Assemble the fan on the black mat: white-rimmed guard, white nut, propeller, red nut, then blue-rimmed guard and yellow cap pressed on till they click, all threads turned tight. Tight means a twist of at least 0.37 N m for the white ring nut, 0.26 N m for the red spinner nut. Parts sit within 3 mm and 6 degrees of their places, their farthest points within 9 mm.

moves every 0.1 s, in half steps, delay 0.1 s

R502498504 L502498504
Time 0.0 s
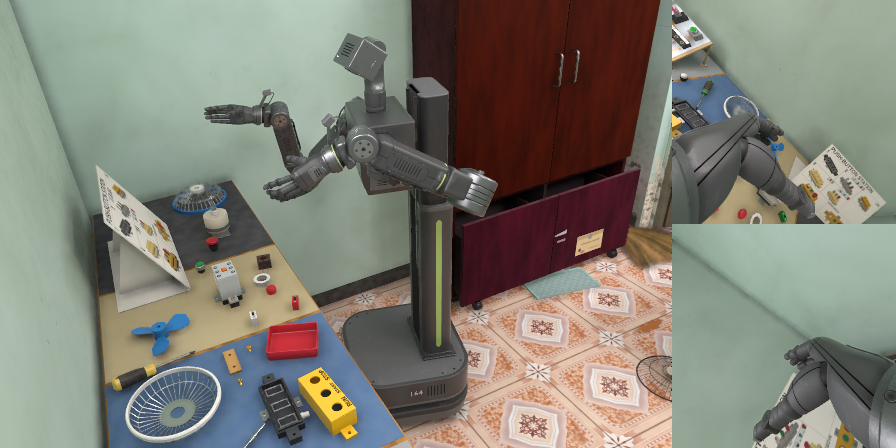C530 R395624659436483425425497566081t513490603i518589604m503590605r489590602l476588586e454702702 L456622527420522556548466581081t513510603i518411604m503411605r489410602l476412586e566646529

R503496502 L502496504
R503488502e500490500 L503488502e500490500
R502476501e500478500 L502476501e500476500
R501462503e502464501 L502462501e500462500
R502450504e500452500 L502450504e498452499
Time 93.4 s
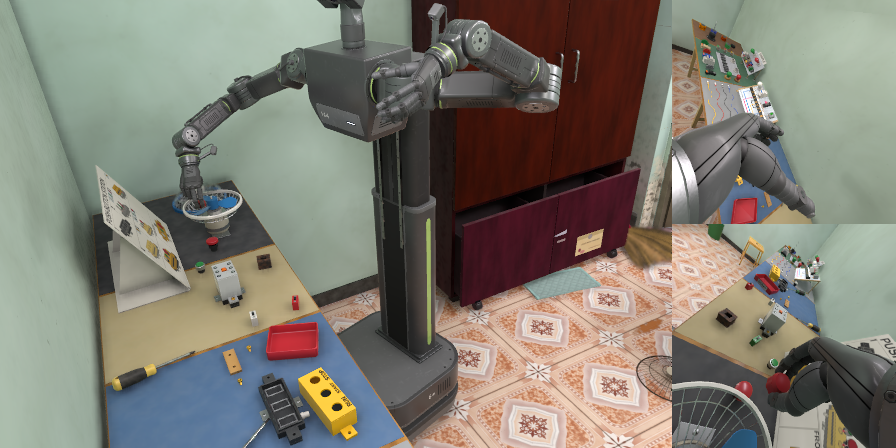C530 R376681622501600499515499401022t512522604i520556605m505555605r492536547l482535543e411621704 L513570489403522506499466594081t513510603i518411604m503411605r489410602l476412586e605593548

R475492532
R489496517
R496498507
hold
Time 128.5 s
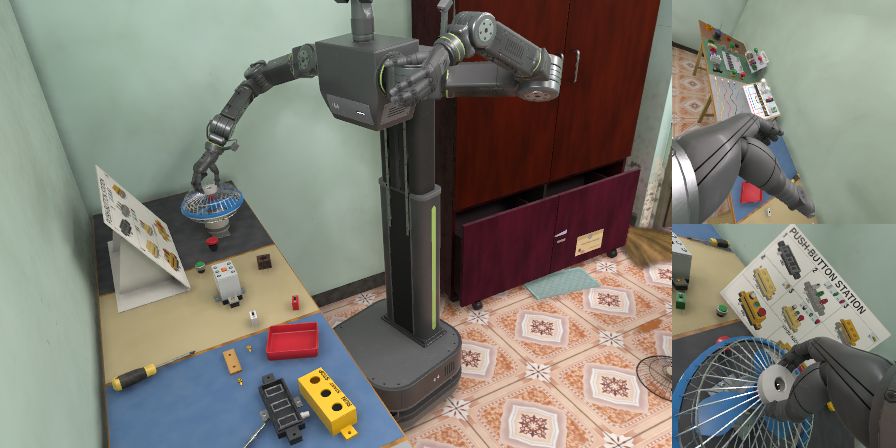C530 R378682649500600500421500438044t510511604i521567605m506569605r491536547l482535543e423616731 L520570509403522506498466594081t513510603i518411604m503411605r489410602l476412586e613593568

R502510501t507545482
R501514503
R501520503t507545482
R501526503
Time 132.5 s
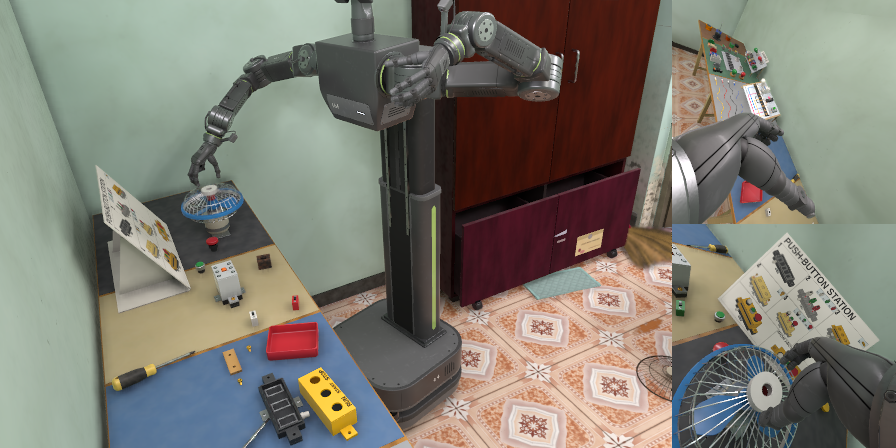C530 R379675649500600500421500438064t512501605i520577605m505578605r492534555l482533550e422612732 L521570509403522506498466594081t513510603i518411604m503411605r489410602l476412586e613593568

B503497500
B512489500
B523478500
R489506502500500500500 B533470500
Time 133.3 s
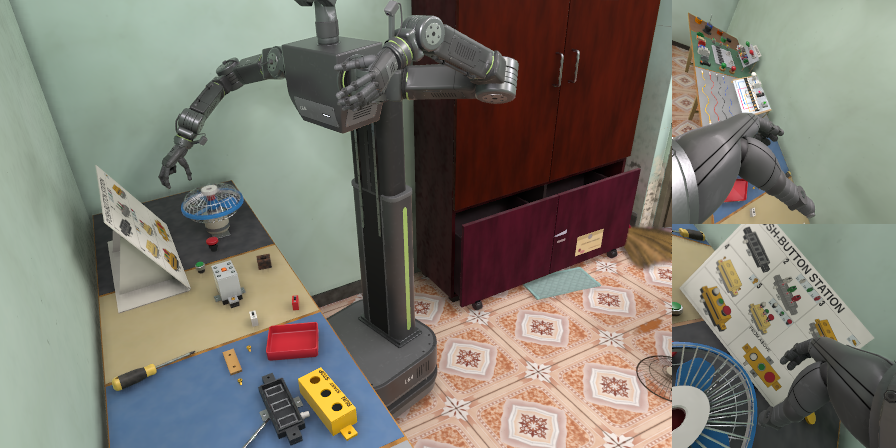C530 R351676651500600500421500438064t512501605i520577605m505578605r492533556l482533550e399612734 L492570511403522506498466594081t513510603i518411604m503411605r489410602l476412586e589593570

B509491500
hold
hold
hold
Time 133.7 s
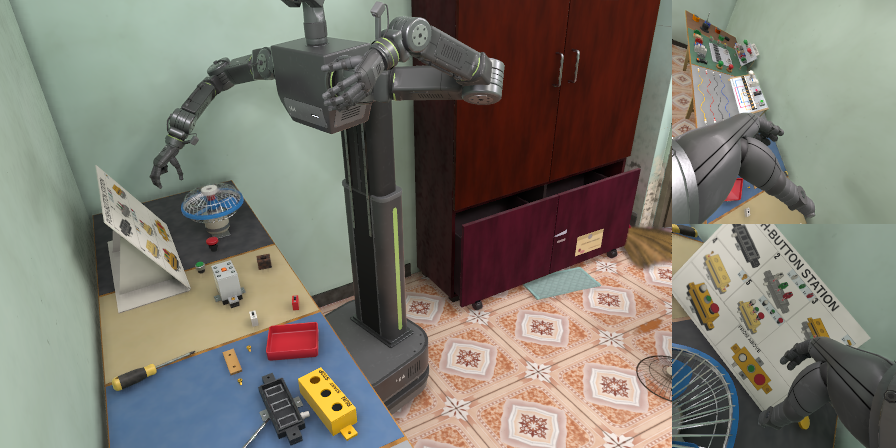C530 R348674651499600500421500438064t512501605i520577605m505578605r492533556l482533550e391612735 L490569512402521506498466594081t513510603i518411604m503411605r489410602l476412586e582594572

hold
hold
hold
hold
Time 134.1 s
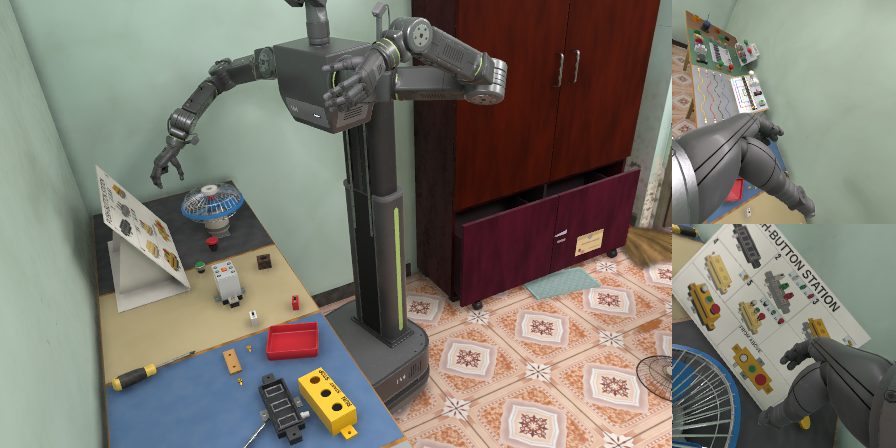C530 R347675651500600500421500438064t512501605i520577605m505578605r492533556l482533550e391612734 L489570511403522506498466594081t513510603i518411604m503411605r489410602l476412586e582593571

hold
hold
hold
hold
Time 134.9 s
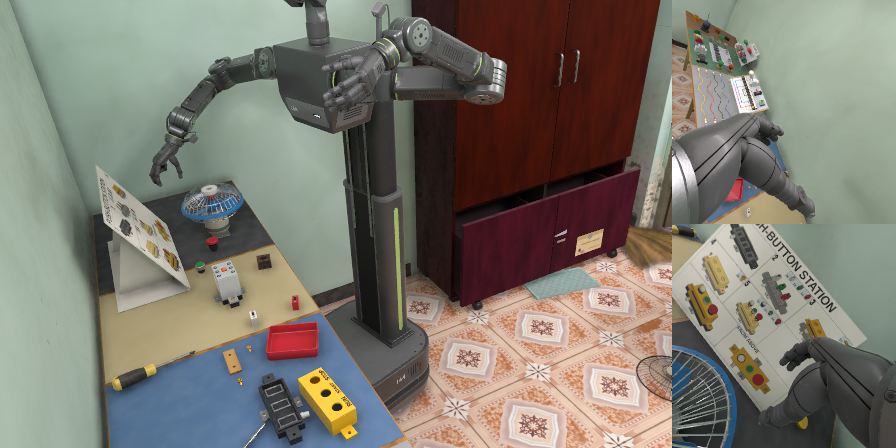C530 R346672652500600500421500439059t512502605i520573605m505575605r492533556l482533550e391611735 L489570512403522506498466594081t513510603i518411604m503411605r489410602l476412586e582593571

R460404526500506500500t500503500i500498500
R451396533500508500500
R439398540500508500500t500503500
R428412547500508500500t500499500
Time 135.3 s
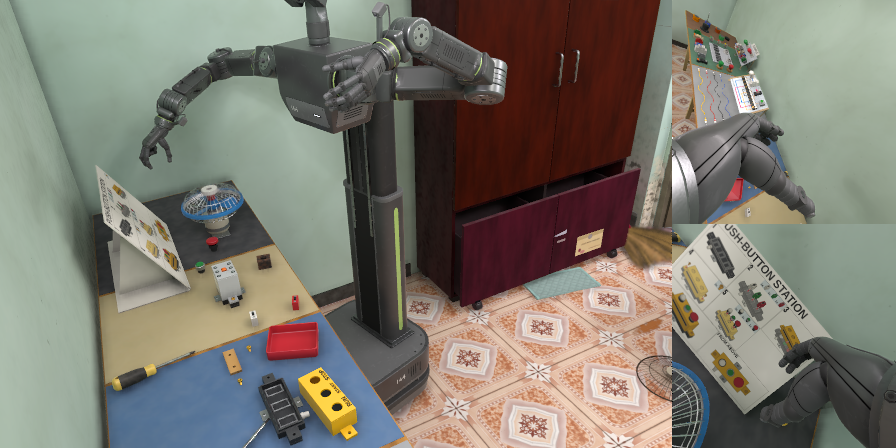C530 R339657656500600500419500442053t512505605i520571605m505571605r492533556l482533550e391603737 L489570512403522506498466594081t513510603i518411604m503411605r489410602l476412586e582593571

R413440556500508500500t501505500i499496500m500497500r500501499l500500499
R401468563500510500500t500500499i499500500m500501500r500501500l500500499
R400502564500510500500t500503500i500498500m500498500
R405534560499510502500t500500499i500502500m500502500l500500501
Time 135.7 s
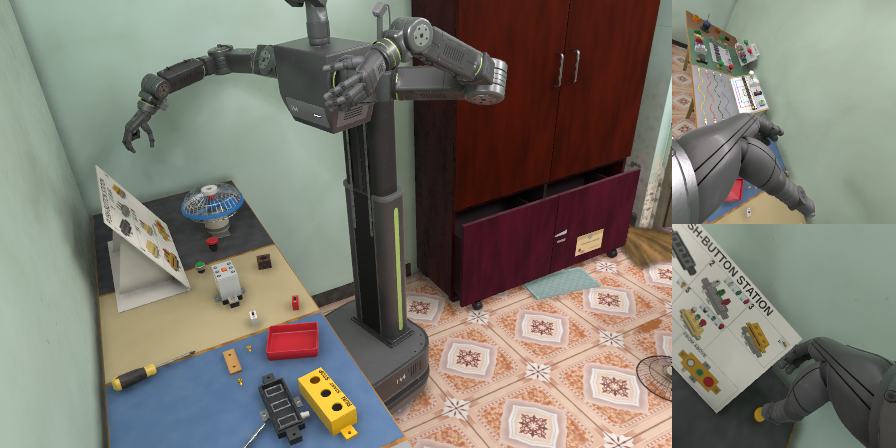C530 R324648665500600500416500446049t513508605i519569605m505570605r492534555l482533550e391600737 L489570512403522506498466594081t513510603i518411604m503411605r489410602l476412586e582593571

R417568552499510502500m500501500l500500501
R433594543501510503500
R451614533502508501500t500499500
R462624526502508501500
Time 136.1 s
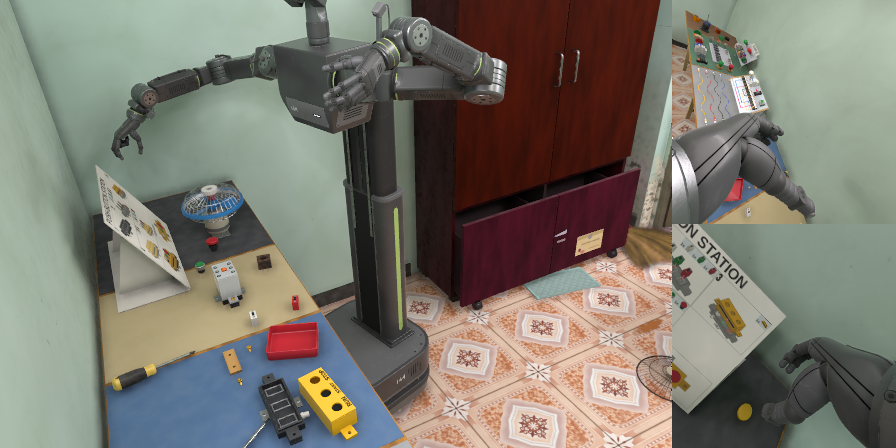C530 R311658673500600499413500451050t513508604i520571605m505571605r492534556l482533550e389608733 L489570512403522506498466594081t513510603i518411604m503411605r489410602l476412586e582593571

R470630521502508501500
R474634519502510501500
R474634519501510503500
R477634518501510503500
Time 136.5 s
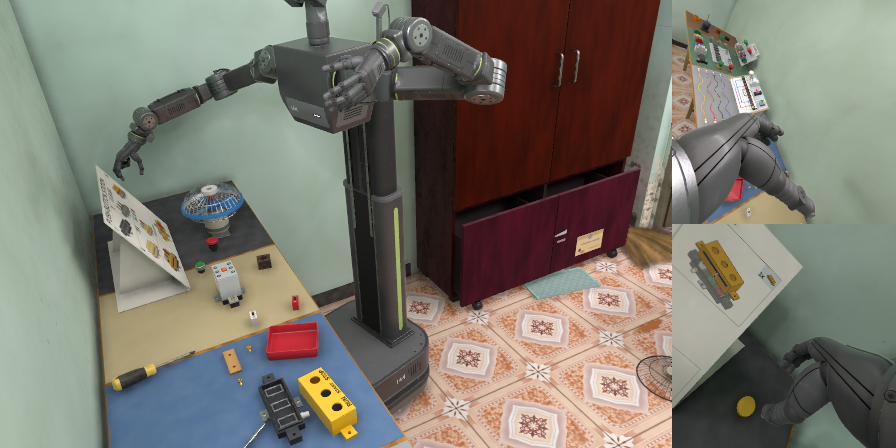C530 R305680677501600499411500455051t513507604i519571605m505571605r492534556l482533550e387619727 L489570512403522506498466594081t513510603i518411604m503411605r489410602l476412586e582593571

R478626517502508501500
R480614513502506501500
R485588509502506501500
R490562508
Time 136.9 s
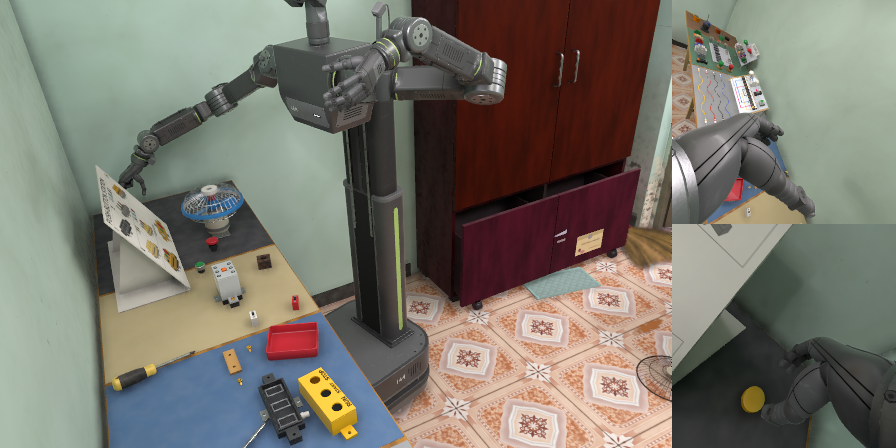C530 R301700680501600499409500459051t513507604i519571605m505571605r492534556l482533550e387631718 L489570512403522506498466594081t513510603i518411604m503411605r489410602l476412586e582593571

R497534505
R501516503
hold
hold
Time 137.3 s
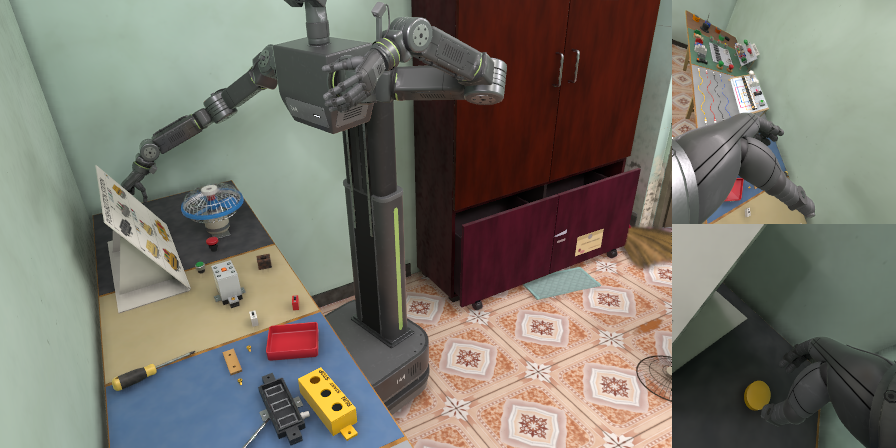C530 R300706681500600500408500460051t513507604i519571605m505571605r492534556l482533550e386635712 L489570512403522506498466594081t513510603i518411604m503411605r489410602l476412586e582593571

hold
R503510499
R504522500
R506536502
R506546502
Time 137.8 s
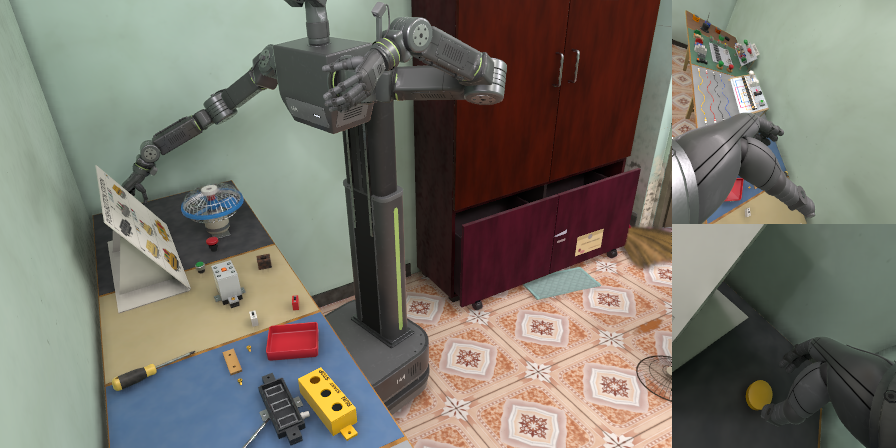C530 R300707680500600500408500460051t513507604i519571605m505571605r492534556l482533550e386636711 L489570512403522506498466594081t513510603i518411604m503411605r489410602l476412586e582593571

R506548502
R503544502
R503534502
R502524501
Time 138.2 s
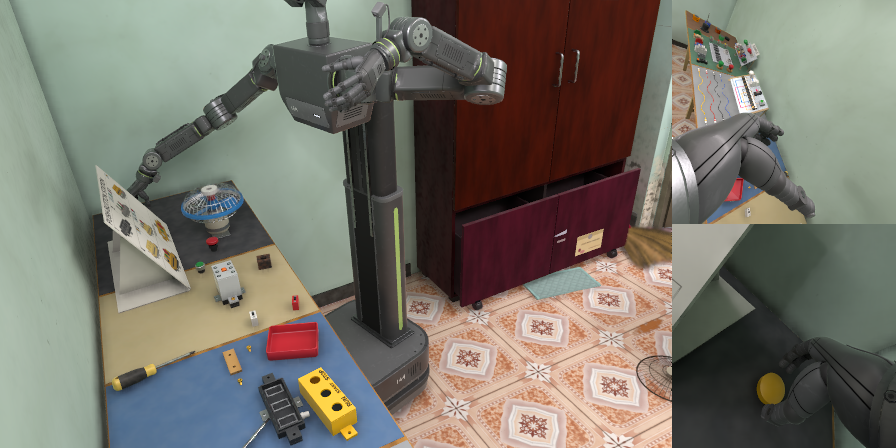C530 R300715681500600500408500460051t513507604i519571605m505571605r492534556l482533550e386639705 L489570512403522506498466594081t513510603i518411604m503411605r489410602l476412586e582593571

hold
R502506501
hold
Rt500504500i500497500m500497500
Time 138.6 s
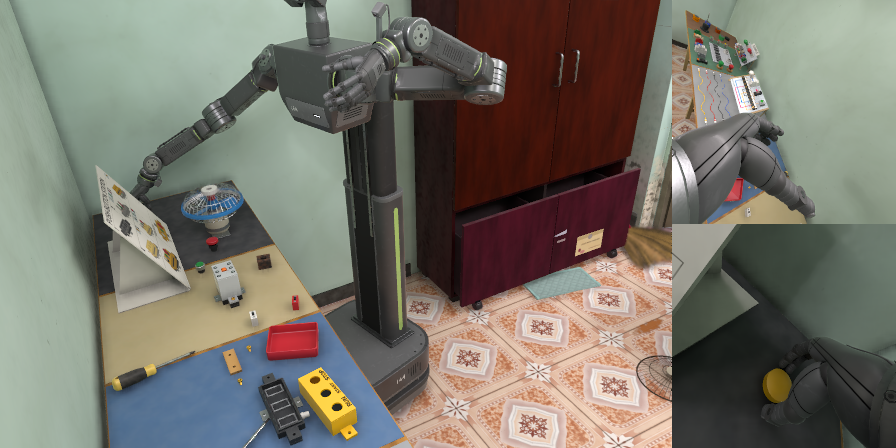C530 R300718681500600500408500460051t513507604i519571605m505571605r492534556l482533550e386640702 L489570512403522506498466594081t513510603i518411604m503411605r489410602l476412586e582593571

Rt500506500i500495500m500495500
Rt500506500m500495500
Rt500505500i500495500m500495500
Rt500504500i500495500m500495500
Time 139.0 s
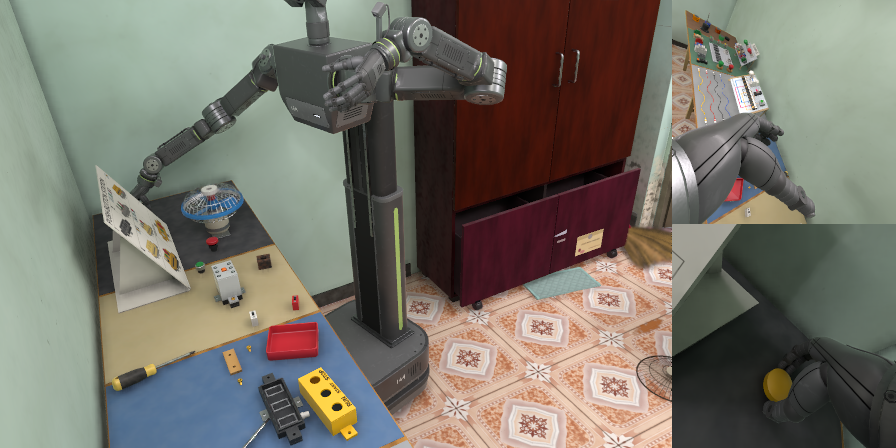C530 R300719681500600500408500460042t513512604i519567605m505567605r492534556l482533550e386640702 L489570512403522506498466594081t513510603i518411604m503411605r489410602l476412586e582593571

Rt500504500i500495500m500495500
Rt500500501i500495500m500495500
Rt500505500i500498500m500498500
Rt501518497i500493499m500493498r500500498l500500498
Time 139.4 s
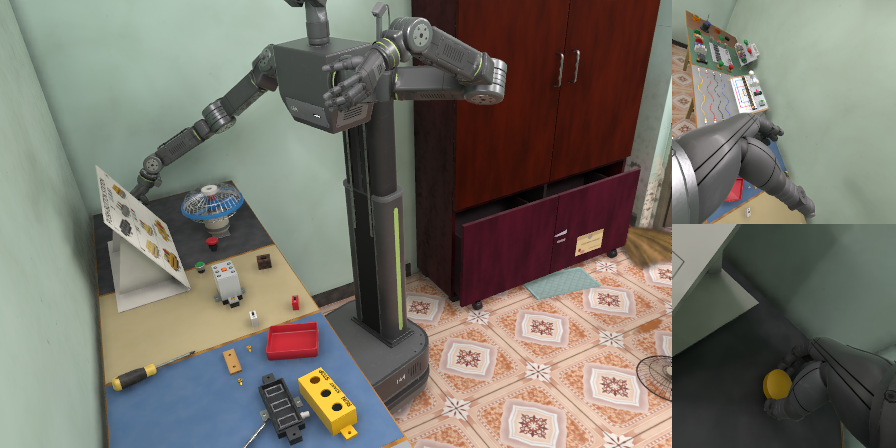C530 R301718681500600500408500460036t513513604i520562605m505562606r492534556l482533550e386640702 L489570512403522506498466594081t513510603i518411604m503411605r489410602l476412586e582593571

Rt503530491i499489497m500489496l501500498
Rt503532489i499486496m499486494r500500497
Rt503532489i498483496m499483494l501501498
Rr500500498l501500498
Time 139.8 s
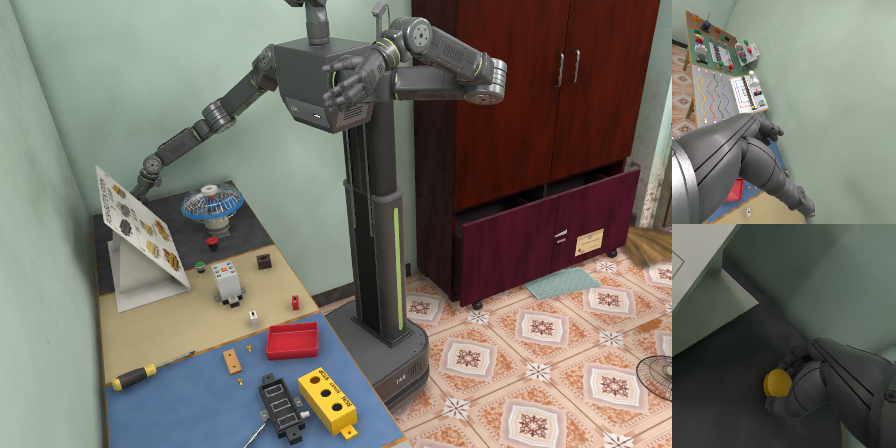C530 R300719680500600500408500460032t513517604i520562605m505563605r492534554l482533549e386640702 L489570512403522506498466594081t513510603i518411604m503411605r489410602l476412586e582593571

Rr500500498
Ri498483495r500500498l500500498
hold
Rr500500498l500500498
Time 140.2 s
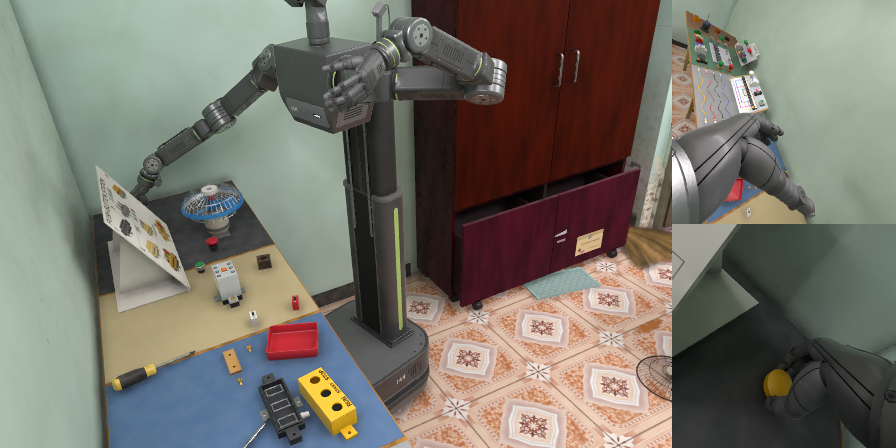C530 R301718681500600500408500460032t513517605i520561605m505562605r492534551l483533546e386640702 L489570512403522506498466594081t513510603i518411604m503411605r489410602l476412586e582593571

R502494501
R502486501
R502470501500496500500r500501498l500501499
R506448502500492500500
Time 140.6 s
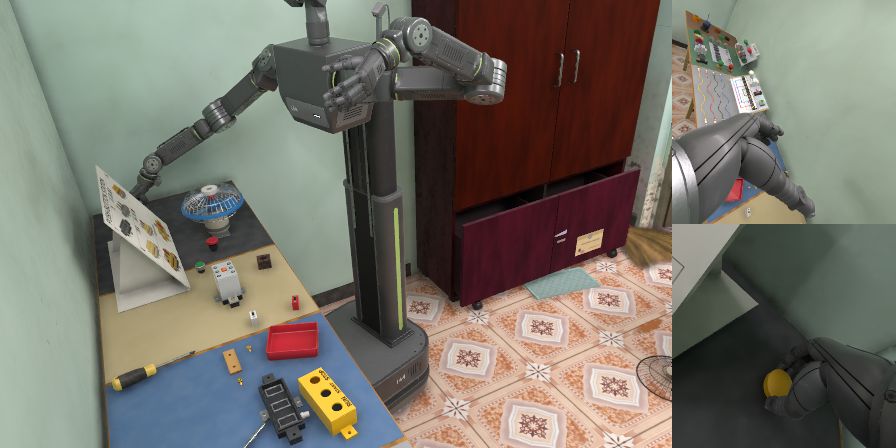C530 R300717680500600500408500460032t513516605i520561605m505562605r492534550l482533545e386640703 L489570512403522506498466594081t513510603i518411604m503411605r489410602l476412586e582593571

R511426498500484500500
R518404495500474500500e505450581
R523388493500464500500r500501499l500501499
R527380491500458500500
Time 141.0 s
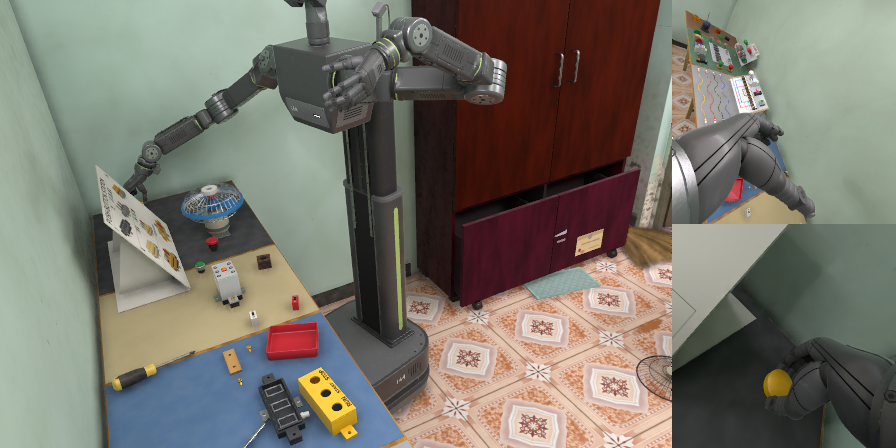C530 R302705680500600500413500451032t513516605i520561605m505562605r492535548l482534544e387636713 L489570512403522506498466594081t513510603i518411604m503411605r489410602l476412586e582593571

R530376490498454499500
R531374489498452499500
R531374489498450499500
R531374489498450499500
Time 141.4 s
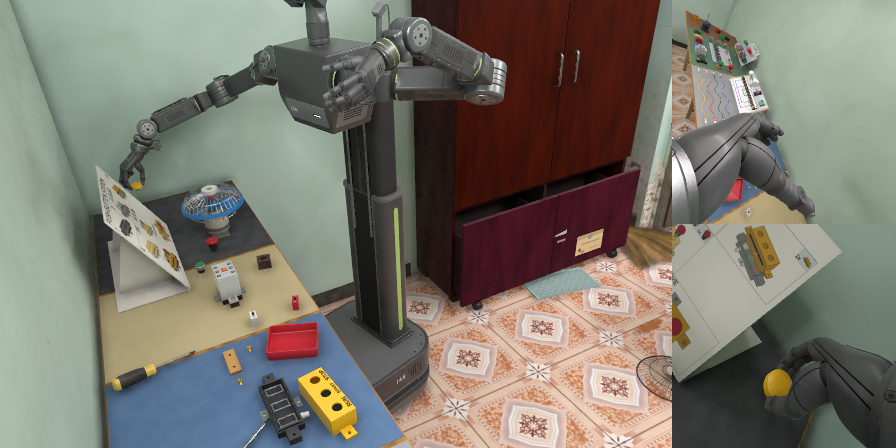C530 R306685678499600501428500431032t513516605i520561605m505562605r492536547l482535543e387625724 L489570512403522506498466594081t513510603i518411604m503411605r489410602l476412586e582594571

R529374488498450499500
R531374489498450499500
R537380486498452499500
R547388482498452499500
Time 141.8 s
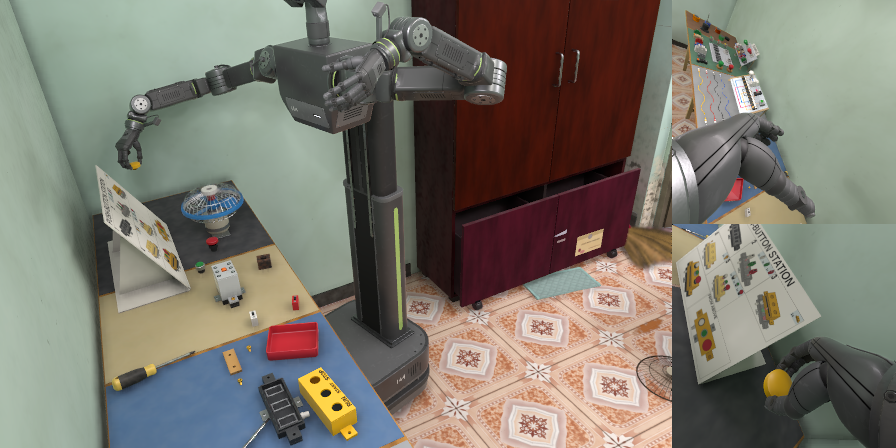C530 R311665676500600500450500413032t513516605i520561605m505562605r492536547l482535543e387616729 L489570512403522506498466594081t513510603i518411604m503411605r489410602l476412586e582594571

R560406476498452499500
R575430472498450499500
R590460467500450500500
R600490462500450500500
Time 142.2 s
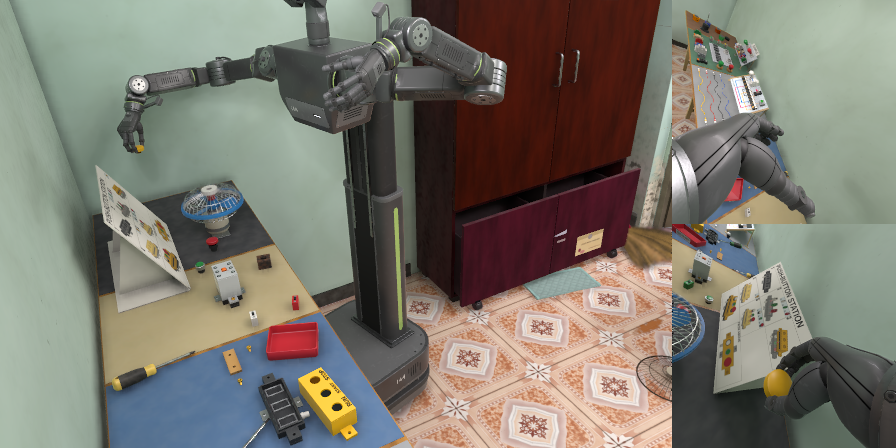C530 R321650672499600500476500403032t513516605i520561605m505562605r492536547l482535543e388610732 L489570512403522506498466594081t513510603i518411604m503411605r489410602l476412586e582594571

R607516459499452497500
R608536457499452497500
R608548457499452497500
R608554457498452499500
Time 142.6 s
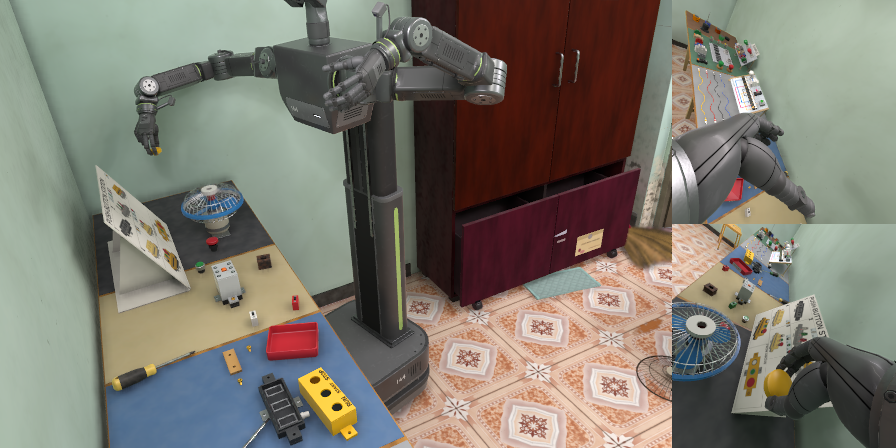C530 R338653665499600501503501400032t513516605i520561605m505562605r492536547l482535543e390605736 L489570512403522506498466594081t513510603i518411604m503411605r489410602l476412586e582594571

R608554457498452499500e503506502
R607556459498452499500
R607556459498450499500
R608556457498450499500
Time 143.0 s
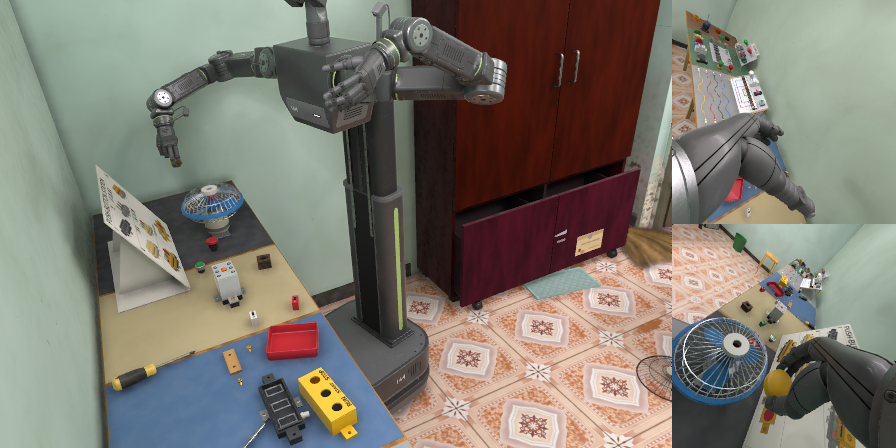C530 R356662658499600501530501405032t513516605i520561605m505562605r492536547l482535543e391605736 L489570512403522506498466594081t513510603i518411604m503411605r489410602l476412586e582593571

R602552458498454499500
R596548461499458497500
R579540469498466499500
R559528478498474499500
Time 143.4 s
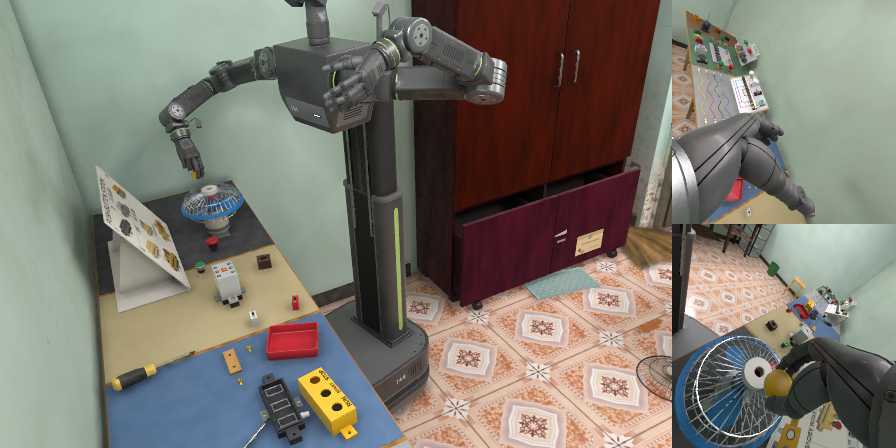C530 R373671651500600500554500416032t513516605i520561605m505562605r492536547l482535543e391613734 L489570512403522506498466594081t513510603i518411604m503411605r489410602l476412586e582593571

R536516488498484499500
R518508495
Rt502532488
hold
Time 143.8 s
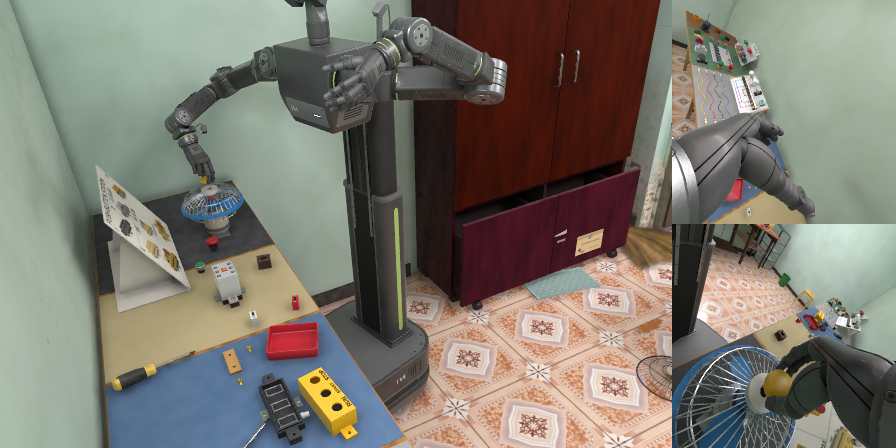C530 R378674649500600500562500421032t513516605i520561605m505562605r492536547l482535543e391618732 L489570512403522506498466594081t513510603i518411604m503411605r489410602l476412586e582593571

hold
R502504501
R502508501
R501514503502500501500
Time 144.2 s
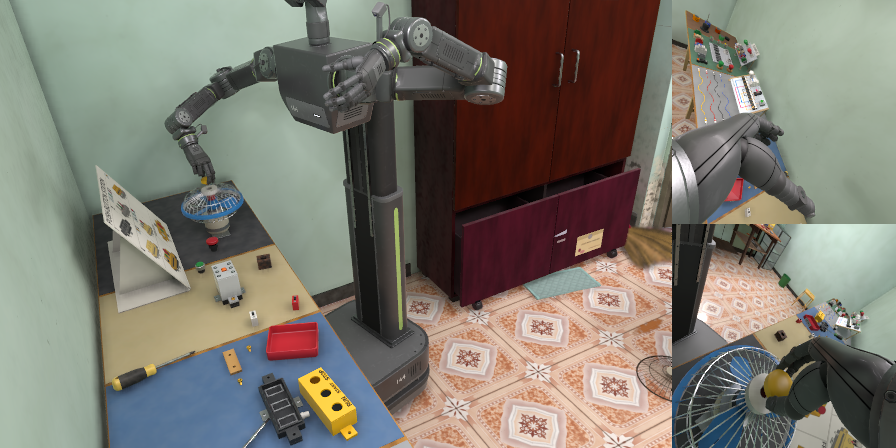C530 R379674648500600499562499421032t512517604i520561605m505562605r492536547l482535543e391619732 L489570512403522506498466594081t513510603i518411604m503411605r489410602l476412586e582593571

R501516503
R501520503
R501520503
R502520501
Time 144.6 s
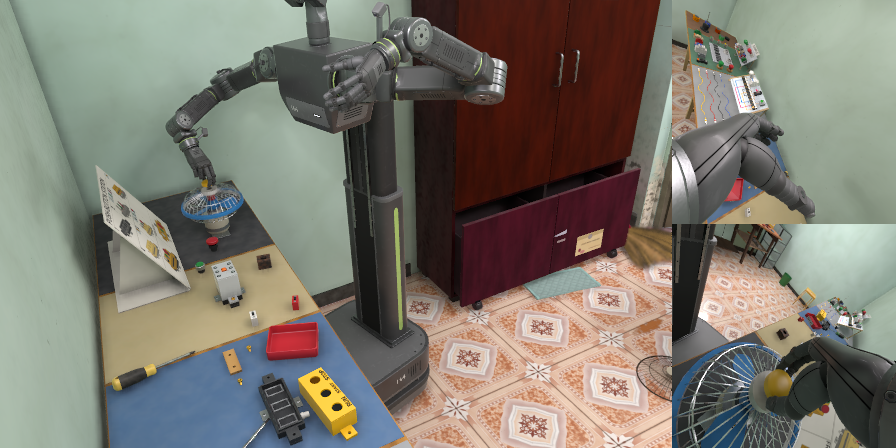C530 R378677649500600500562500421032t512517604i520561605m505562605r492536547l482535543e391620731 L489570512403522506498466594081t513510603i518411604m503411605r489410602l476412586e582593571

R502516501
hold
hold
R500502500
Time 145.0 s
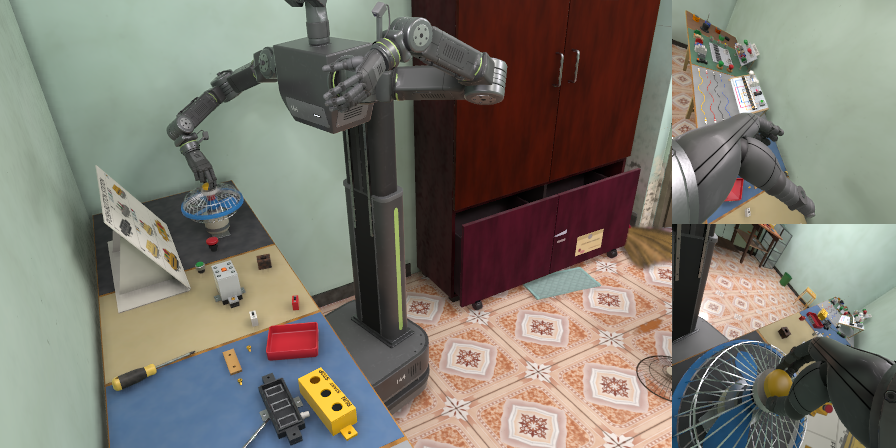C530 R379680649500600500562500421032t512516604i520561605m505562605r492536547l482535543e391622731 L489570512403522506498466594081t513510603i518411604m503411605r489410602l476412586e582593571

hold
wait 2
R502502501t505541482i497478493m500479492
R502506501t505543479i497477492m500478491
R501512503
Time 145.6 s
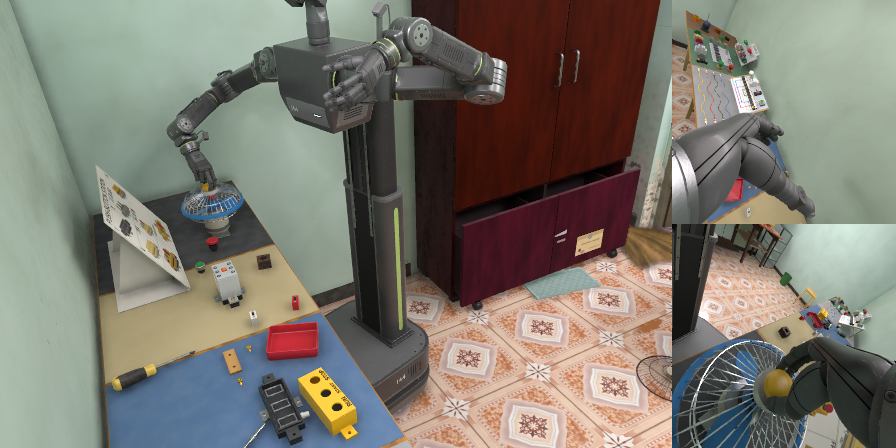C530 R378680649500600500562500421032t512516604i520561605m505562605r492536547l482535543e391622731 L489570512403522506498466594081t513510603i518411604m503411605r489410602l476412586e582593571

R499518502
R499524502
R499530502
R499534502
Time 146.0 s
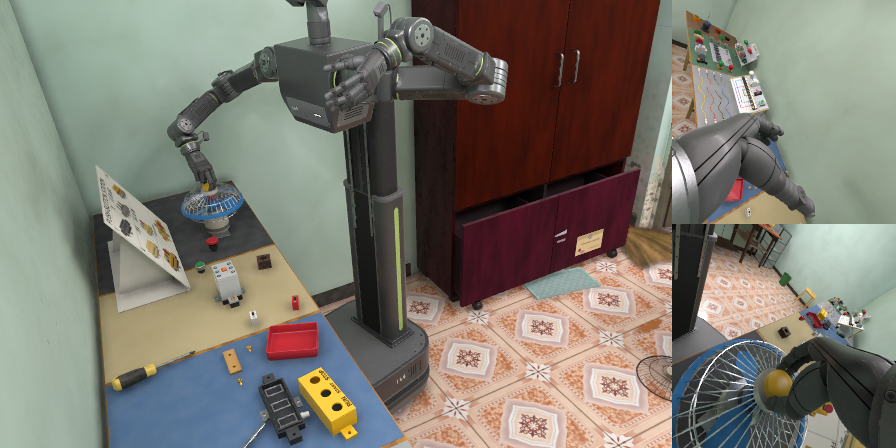C530 R379681649500600500562500421032t512516604i519560605m505561605r492536547l482535543e392622731 L490570512402521506498466594081t513510603i518411604m503411605r489410602l476412586e582593571

R499538502
hold
hold
hold
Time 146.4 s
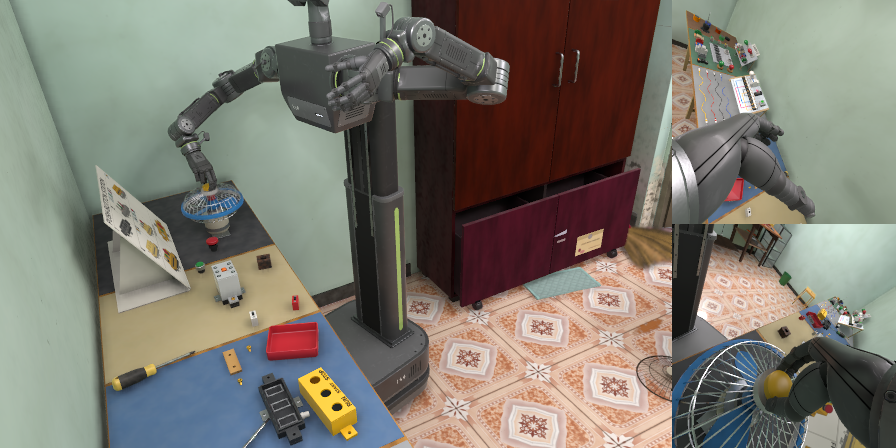C530 R379681648499600500561500421032t512515604i519559604m505560604r492536547l482535543e392623730 L491570512402521506498466594081t513510603i518411604m503411605r489410602l476412586e582593571

R498528503
R498518503t504536488i499484496m500484494
R499508502t501513498i500494499m500494499
R502498501t500499500i500501500m500501500
R502496501500500500500t500499500
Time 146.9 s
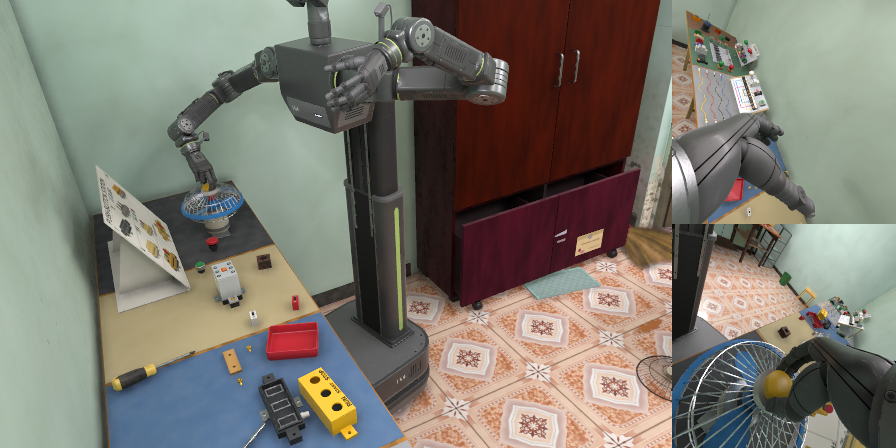C530 R379681648500600500562500421032t512514604i520559605m505560605r492536547l482535543e392622731 L490570512403521506498466594081t513510603i518411604m503411605r489410602l476412586e582593571

Rt500499499i499502500m500502500
Rt500499499i500502500m500502500
R502496501t500495499i500506500m500506500r500499501l500499501
R499490502t500494500i500509500m500508500r500499504l501498502
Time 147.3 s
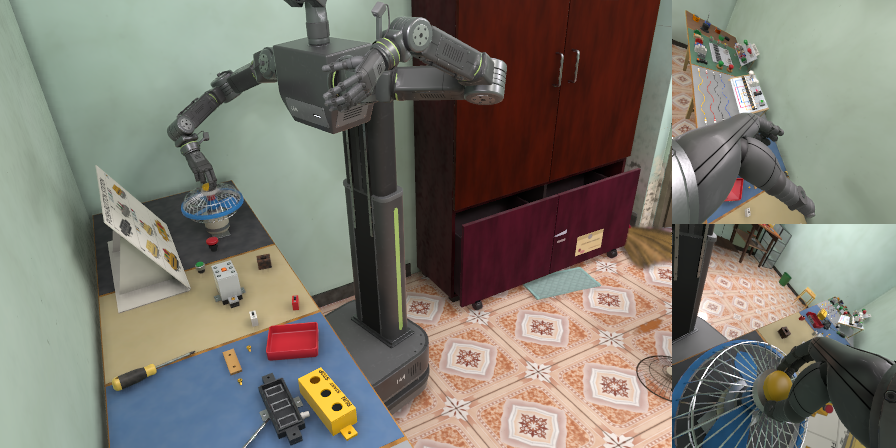C530 R379680648500600500561500421038t512511604i519561605m505562605r492536547l482535543e392622731 L489570512403522506498466594081t513510603i518411604m503411605r489410602l476412586e582593571

R498484503t501504501i501499501m500498501r500498508l500498507
R496480502t501512501i501490501m500489501
R498480503t501513500m500488500
R499486502t500512500i500494500m500494500
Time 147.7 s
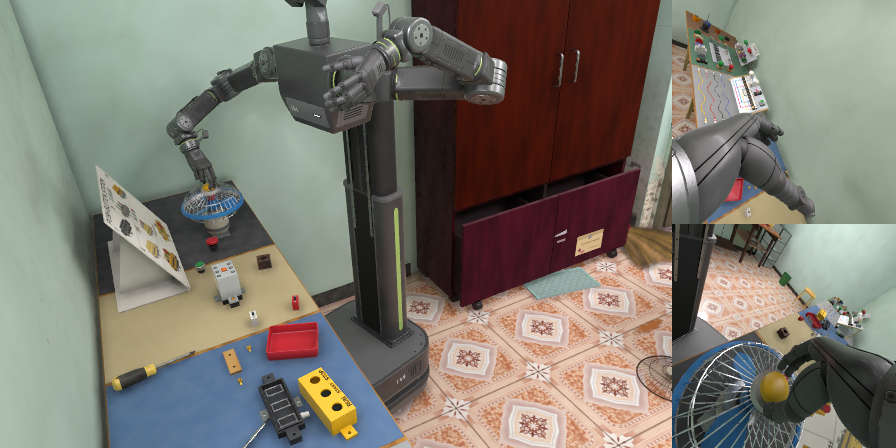C530 R378678648500600500561500421038t512512604i520563606m505563606r492534554l482533548e391621731 L489570512403522506498466594081t513510603i518411604m503411605r489410602l476412586e582593571

Rt500501500i499498499m500498499
Rt500507498i499494498m500495498r500500499l501500499
Rt500500501i500497500m500497500r499500500l501500500
Rt500503500
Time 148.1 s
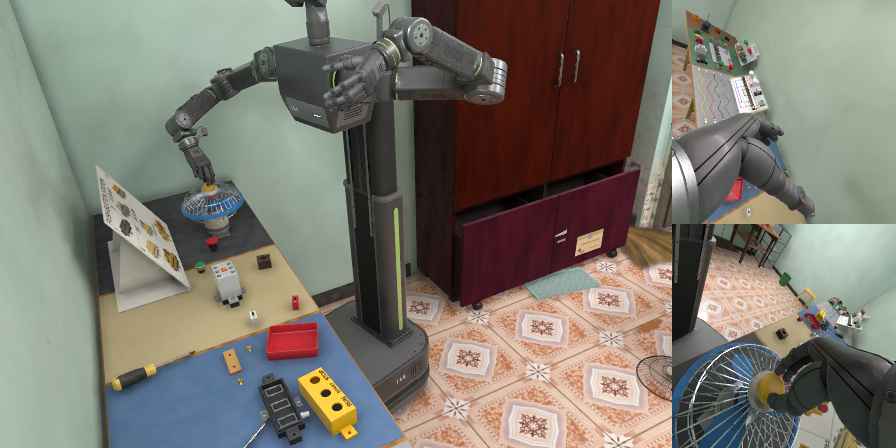C530 R378676649500600500562500421021t513521604i520555605m505555605r492534555l482533550e391620731 L489570512403522506498466594081t513510603i518411604m503411605r489410602l476412586e582593571

Ri500502501m500501501r500500501
Rt501516495i499492498m500492497r500500499l500500499
Rt500501500i500499500m501500500r501500500l500500501
R502504501t500506499i500496499m500497499r500500499l500500499
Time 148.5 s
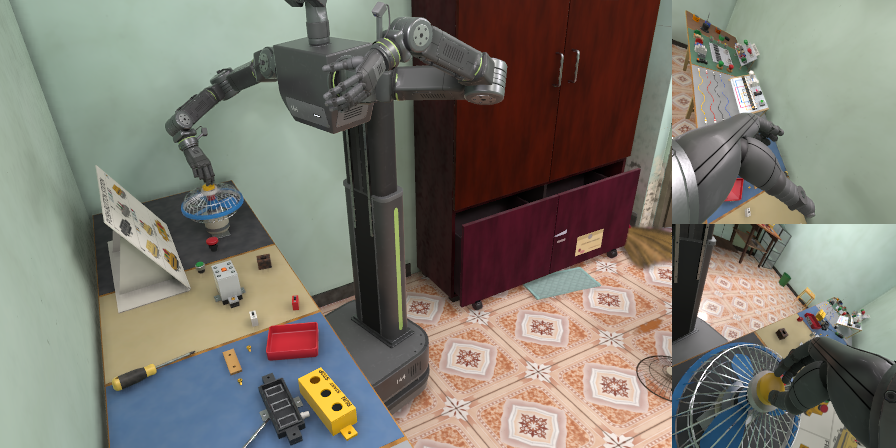C530 R378676649500600500561500421014t513526604i520553605m505552605r492534555l482533550e391620731 L489570512403522506498466594081t513510603i518411604m503411605r489410602l476412586e582593571

R502512501t499493502i500504501m500504501r500500501l500500501
R502518501m500503501
R501520503i500503501
R501526503i501504501
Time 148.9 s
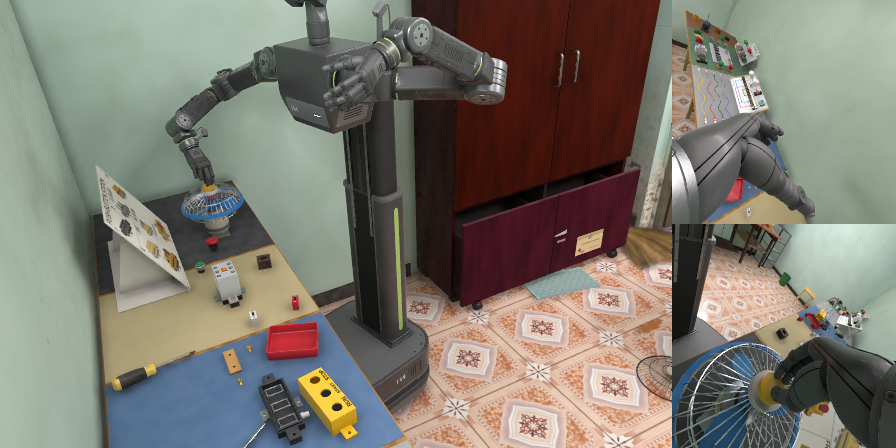C530 R378677648500600500561500421010t513529603i519550605m505552605r492533556l482533550e391621731 L489570512403522506498466594081t513510603i518411604m503411605r489410602l476412586e582593571

R499530502t500495502i501504501
Rt500495502i501505501
R498528503t500494502m500503501
Rt500493502i501506501
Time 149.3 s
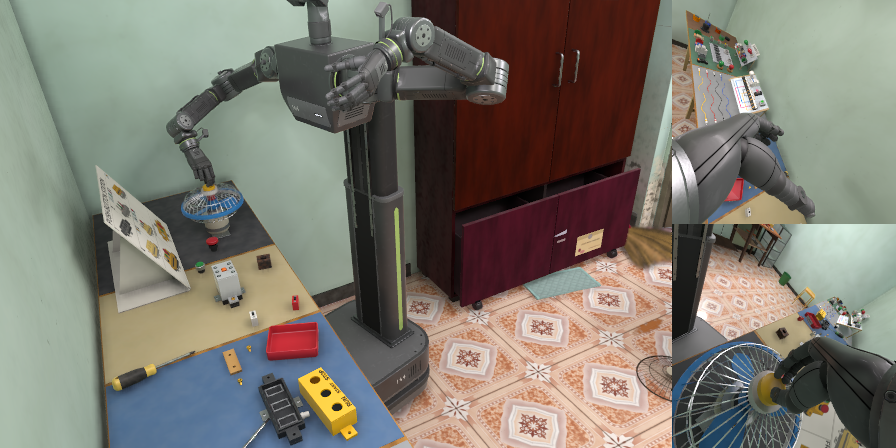C530 R378678648499600500561500421011t513528603i519551604m505552604r492533556l482533550e391621731 L490570512402521506498466594081t513510603i518411604m503411605r489410602l476412586e582593571

Ri501506502m500503502
Rt500492503i501506502
Rt500497501i500502501m500501501r500500499
R498526503t501504500i500499500m500498500r500500498l500500498
R498520503t501506498i500497499m500497499r500500497l501500498
R498512503t501505499i500498499m500498499
R498498503t501503500i500499500r500500498l501500498
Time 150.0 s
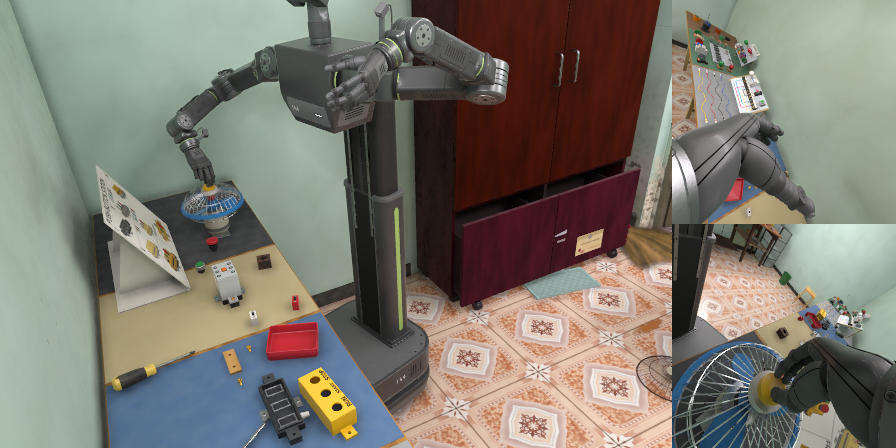C530 R378678648499600500561501421011t513528603i520552605m505552604r492533554l482533549e391621731 L490570512402521506498466594081t513510603i518411604m503411605r489410602l476412586e582593571

R498490503t500502500i500499500m500501500r500500498l500500498
R499484502t500501500r500500498l500500498
R502482501t500495502i500502501m500503502r500501503l500500502
Rt500494501
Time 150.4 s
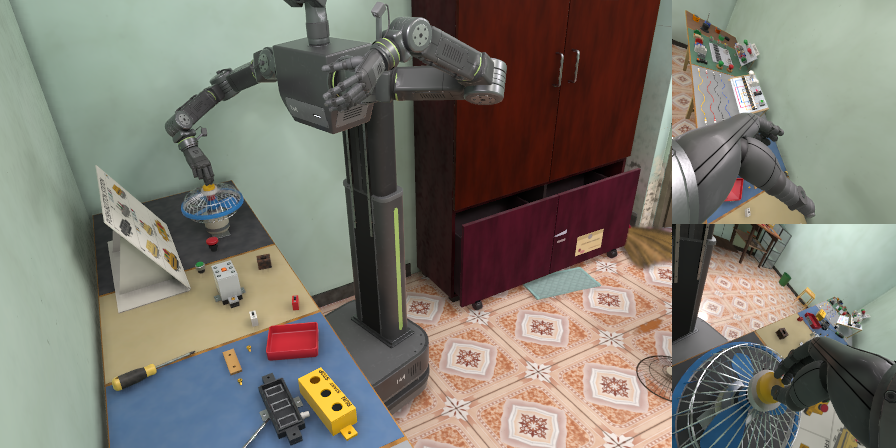C530 R378676648500600500562500421008t513530603i520551605m505551604r492533551l482533547e391620731 L489570512403522506498466594081t513510603i518411604m503411605r489410602l476412586e582593571

Rt500495501m500502501
Rl500500501
Rr500500501l500500501
hold
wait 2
